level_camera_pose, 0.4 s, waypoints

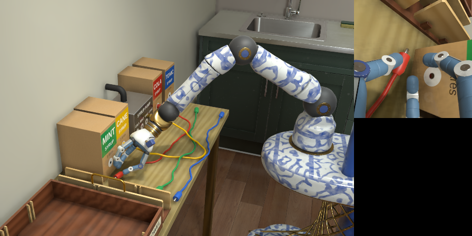R -170 794 1130, -63 58 -52, -77 -41 48, 32, tips 0 -24 147, 20 12 146, -21 11 147. Camera 838, 1 47 88, 100 -2 0
R457698532437558448423459548032t500500500i500500500m500500500

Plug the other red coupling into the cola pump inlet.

R457704531437557448423458548031t500501500
